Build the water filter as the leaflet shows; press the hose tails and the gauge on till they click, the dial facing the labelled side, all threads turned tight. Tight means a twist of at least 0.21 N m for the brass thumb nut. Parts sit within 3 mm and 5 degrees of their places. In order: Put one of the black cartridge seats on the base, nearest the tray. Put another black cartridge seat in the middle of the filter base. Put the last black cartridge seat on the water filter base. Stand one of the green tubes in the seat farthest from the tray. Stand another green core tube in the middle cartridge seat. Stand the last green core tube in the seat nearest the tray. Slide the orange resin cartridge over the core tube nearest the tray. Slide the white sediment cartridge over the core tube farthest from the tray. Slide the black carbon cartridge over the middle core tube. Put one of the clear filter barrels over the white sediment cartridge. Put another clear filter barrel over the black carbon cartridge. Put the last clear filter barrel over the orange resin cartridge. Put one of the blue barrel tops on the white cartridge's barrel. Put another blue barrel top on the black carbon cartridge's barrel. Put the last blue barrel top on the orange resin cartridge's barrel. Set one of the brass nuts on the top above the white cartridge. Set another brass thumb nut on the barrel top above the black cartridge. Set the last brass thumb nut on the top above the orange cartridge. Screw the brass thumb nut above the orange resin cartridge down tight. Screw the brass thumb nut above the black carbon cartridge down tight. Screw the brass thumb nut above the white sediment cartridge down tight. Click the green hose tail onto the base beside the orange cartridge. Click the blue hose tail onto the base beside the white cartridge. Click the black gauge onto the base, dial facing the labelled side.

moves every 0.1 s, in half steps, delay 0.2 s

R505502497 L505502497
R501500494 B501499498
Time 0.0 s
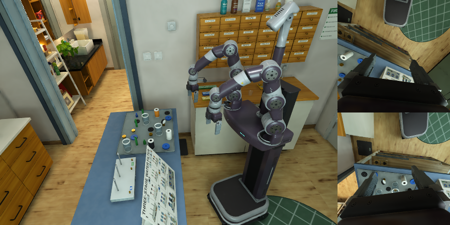C536 R531704572499600500534500406094e591607551 L552700478500600499533500406094e614608462

B503498492
B505496484
B508493477
B511491469
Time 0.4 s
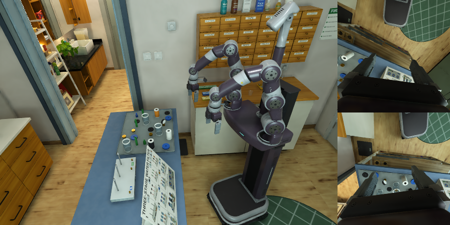C536 R531704574499600500531500405094e590607553 L550699481500600499531500405094e612608463

B514489461
B516487454
B518485448
B520483442
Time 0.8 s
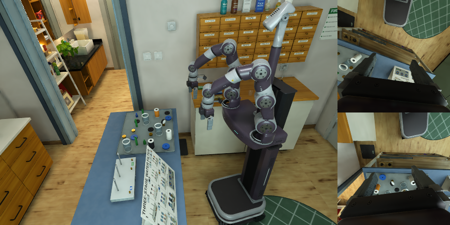C536 R532704588499600500520500402094e588607560 L540699493500600499520499402094e600608469

B521481437
B523480432
B525478426
B525477423
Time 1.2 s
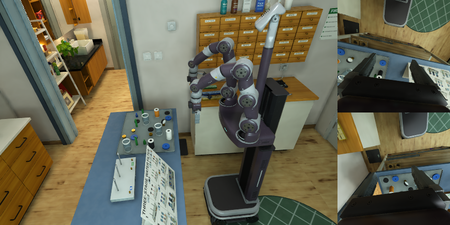C536 R535704608500600501502501400094e588607573 L525700513500600500501500400094e582608481

B526475420
L506500498 B527475419
B528475417
B528476417
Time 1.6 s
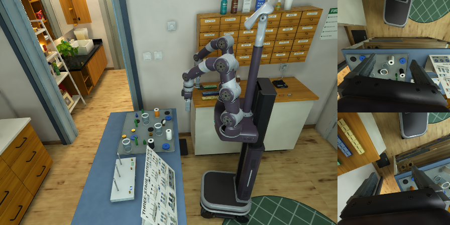C536 R551704638499600500478499403094e592607588 L519699548499600499477499403094e565607500

B528476417
B527475418
B527475419
B526476422
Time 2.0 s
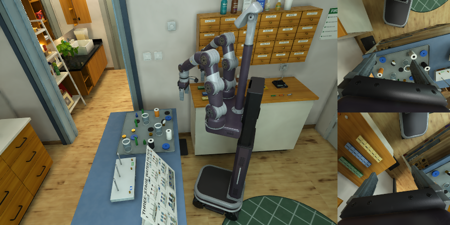C536 R570704660500600500454500411094e598607603 L516700581500600500454500411094e550607524

B525478426
B523480429
B522481433
B521481439
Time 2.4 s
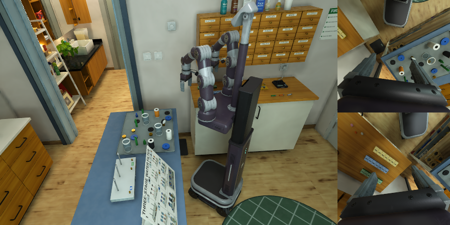C536 R594703673499600501435500424094e606608618 L523699609499600501435500424094e541608552

B520483445
B517485451
B514488458
B512490465
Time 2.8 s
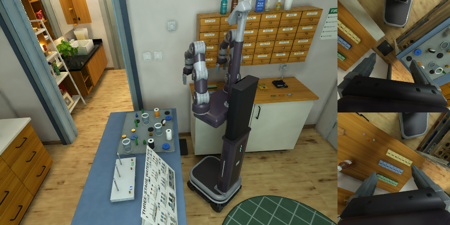C536 R614705687499600500422499437094e615608627 L533700636499600499422499438094e540609573

B510493472
B507494480
B504496488
hold
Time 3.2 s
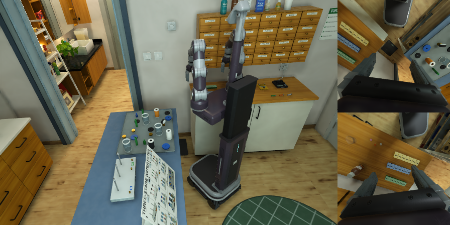C536 R622704689500600500418500443094e620608630 L538700644499600500418499443094e541609583

hold
hold
hold
hold
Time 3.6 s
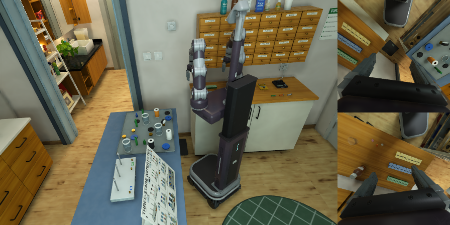C536 R624704688500600500417500444094e621608630 L539700645499600500417500444094e541609584

hold
hold
hold
L499498496500506500500
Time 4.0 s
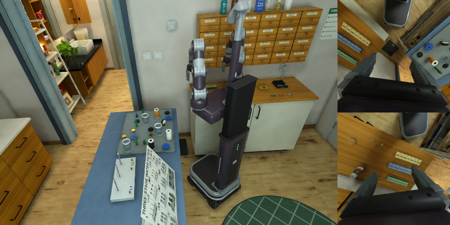C536 R624704689500600500417500444094e621608631 L539700645499600500417499444094e541609584

L499498496500540500500
L499500498500576500500
L499500498500592500500
L499498498500596500500
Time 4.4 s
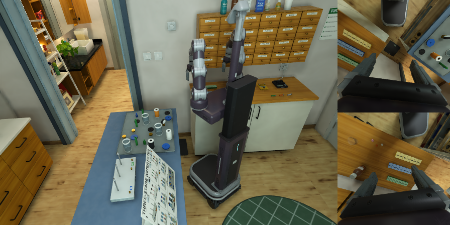C536 R624704689500600500417500444094e621608631 L539700645500600500405500470094e541609584

L499498498500596500500
L500498497500596500500
L500498497501594502500
L500498497501594502500
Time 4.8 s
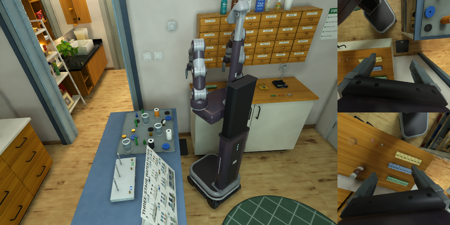C536 R624704689500600500417500444094e621608631 L539700645500600500409500541094e541609584

L499498498500596500500
L499498498500596500500
L498500497500596500500
L499500496500594500500
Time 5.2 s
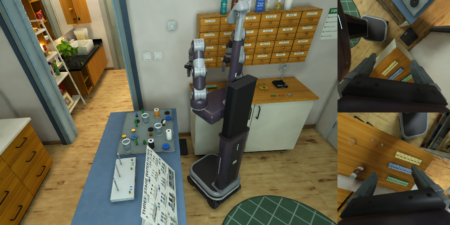C536 R624704689500600500417500444094e621608631 L539700645500600500459500591094e541609584

L500498497500594500500
L498500497501588502464
L477516492502554506500
L454534484504518512500
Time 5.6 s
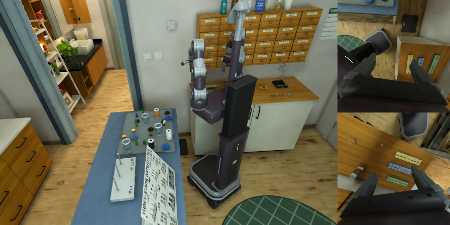C536 R624704689500600500417500444094e621608631 L539700645500600500527500596082e541609584

L433548479507498520500
L421556475507494524500
L415558474509494526500
L414560476509494526500
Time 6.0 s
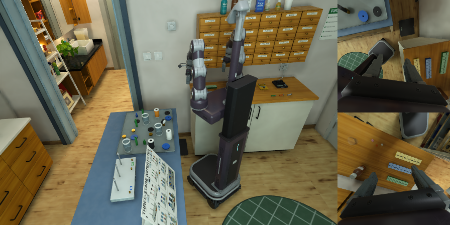C536 R624704689500600500417500444094e621608631 L526710641488599504534501594058e539609585

L415560474510492527500
L414558473510492527500
L415556474509494526500
L415558474509494526500
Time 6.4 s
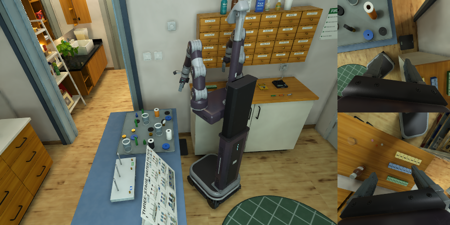C536 R624704689500600500417500444094e621608631 L507723636470595509529501596058e535613590

Re500498500 L418556475510494527500e471546528
L418556475510494527500
L419556477509496526500
L424556476509496526500
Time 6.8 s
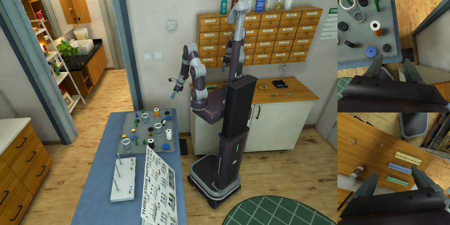C536 R624704689500600500417500444094e621608631 L490737631453588512526501597058e527623597

L439556480508496521500
L458556486506496515500
L477548492
L492532496
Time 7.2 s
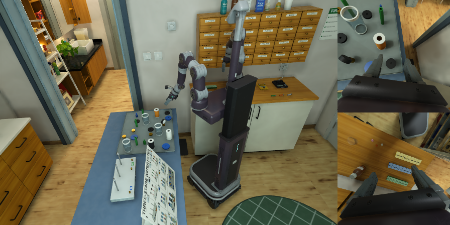C536 R623704689500600500417500444094e621608631 L476750626441580513524501597058e521637600

L498516497
hold
hold
hold
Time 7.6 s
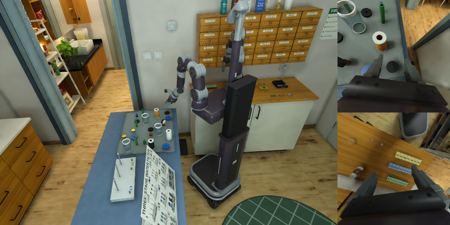C536 R623704689500600500417500444094e621608631 L475755626440579514523501597058e519642601

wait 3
L500498497
hold
hold
L500498497501500502500
hold
hold
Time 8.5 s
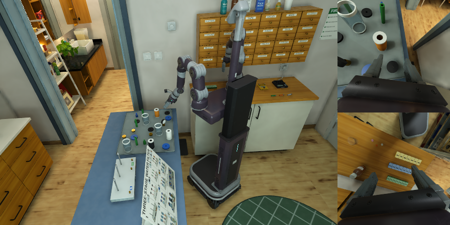C536 R623704689500600500417500444094e621608631 L475754626440578514523500597058e519642601

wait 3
L503516505
L507534510
L506546505
L504552502
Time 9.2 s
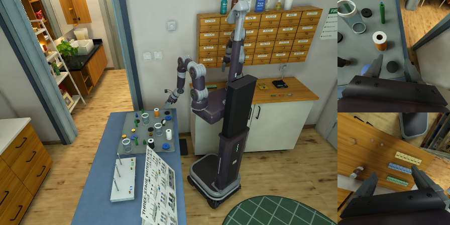C536 R624704689500600500417500444094e621608631 L476757627439578514523500597058e519645604

L502552499
L500552497
L500544497
L502534499
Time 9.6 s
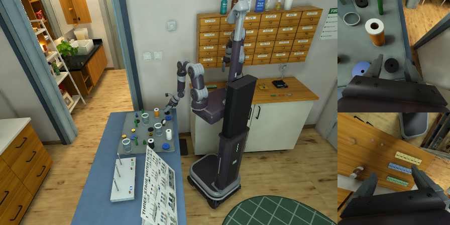C536 R623704689500600500417500444094e621608631 L476768627439578514523501597058e517656608

L502518499
hold
hold
L500498497502500499496
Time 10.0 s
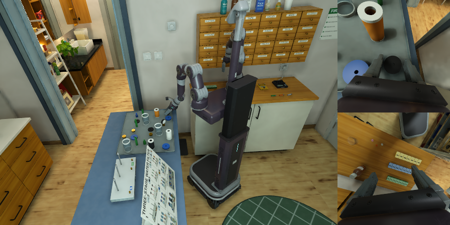C536 R623704689500600500417500444094e621608631 L476775627439578514523501597058e517661609

hold
L500498497500500500496
hold
L502498499500500500496
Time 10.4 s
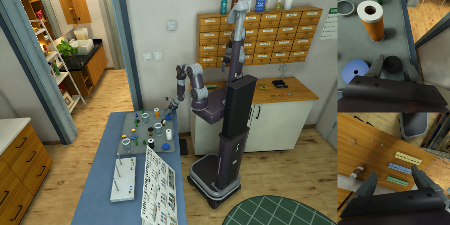C536 R623704689500600500417500444094e621608631 L476775627440578514523500597050e516660609

hold
L499498498500500500496
hold
hold
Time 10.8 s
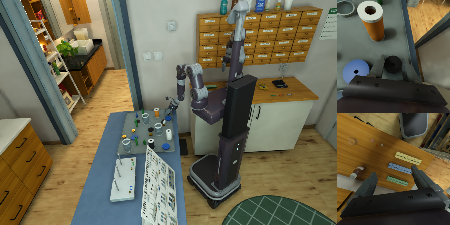C536 R623704689500600500417500444094e621608631 L476774627440578514523500597048e516660609

hold
L499470496
L499442491500498500500
L490426475500492500500
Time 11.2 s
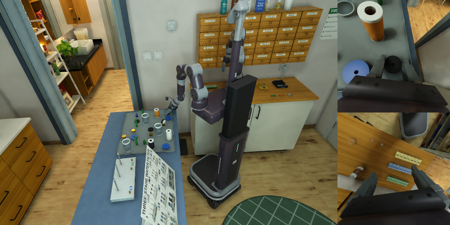C536 R623704689500600500417500444094e621608631 L476770627440578514523500597047e517658608

L479424456500486500500
L467434433500480500500
L457452413498472501500
L450468403498468501500
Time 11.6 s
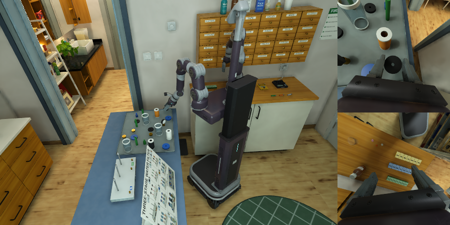C536 R624704689500600500417500444094e621608631 L472757619439579510514499599047e517644599

L449476398498466501500
L448480397498466501500
L449480394498466501500
L452480394498466501500
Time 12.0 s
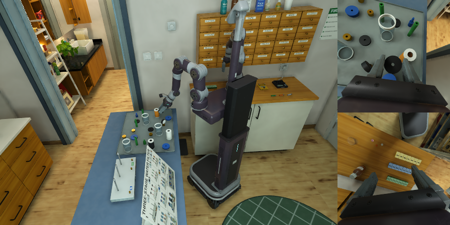C536 R623704689500600500417500444094e621608631 L460751596439579493488499599047e511639589

L452478394498468501500
L453478396497470500500
L451480397497470500500
L451480397498472501500
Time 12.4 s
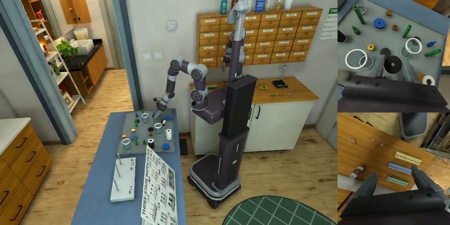C536 R623704689500600500417500444094e621608631 L451747577441579481469499595047e505636578

L454480398498474501500
L454478398498476501500
L454478398498476501500
L452478399498476501500
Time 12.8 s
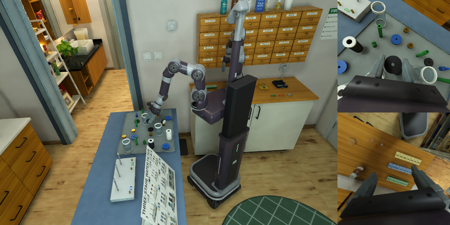C536 R623704688500600500417500444094e621608631 L440743556446579471452500588047e500634568

L453478401498476501500
L453478401497476500500
L455478399497478500500
L453478401498480501500
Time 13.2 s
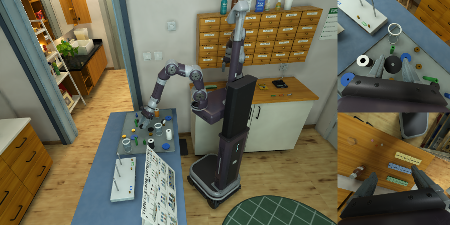C536 R623704688500600500417500444094e621608631 L430739534452579462437500578047e493633558

L453478401498482501500
L455478402500486500500
L453478403500488500500
L453478403498488501500
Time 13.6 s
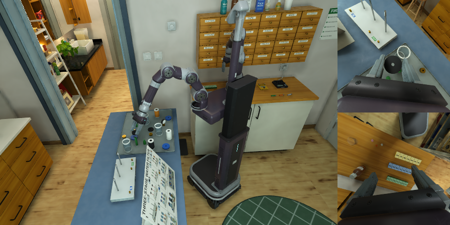C536 R623704688500600500417500444094e621608631 L418735511458579455427500569047e487635548

L453476403498488501500
L453476403498490501500
L454478405498490501500
L456478411498490501500
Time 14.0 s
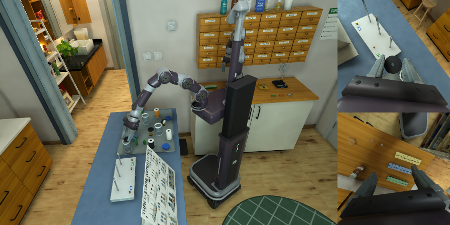C536 R623704688500600500417500444094e621608631 L409731493462579452423500563047e481639538

L462482419500492503500
L471496439500494503500
L481512460498496501500
L491520477
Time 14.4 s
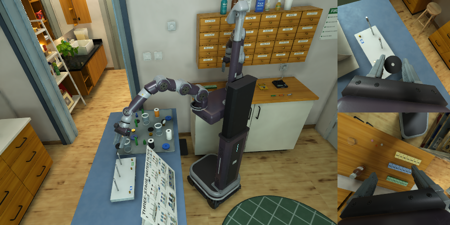C536 R623704688500600500417500444094e621608631 L400729476464579450419500558047e477649531

L497522490
L500514497
hold
hold
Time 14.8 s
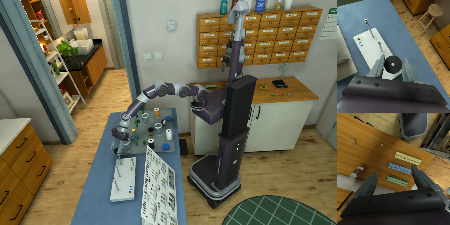C536 R623704688500600500417500444094e621608631 L399733473464579449418500558047e475654529

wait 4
L502498503
hold
L504496502
hold
hold
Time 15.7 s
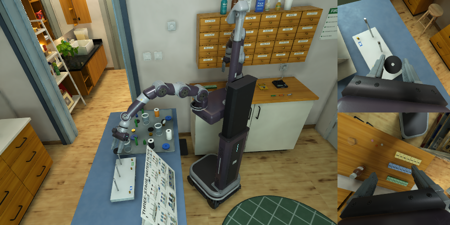C536 R623704688500600501417500444094e621608631 L399733473464579449418500558047e475654529

hold
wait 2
L499506506
L496514508
L497518507
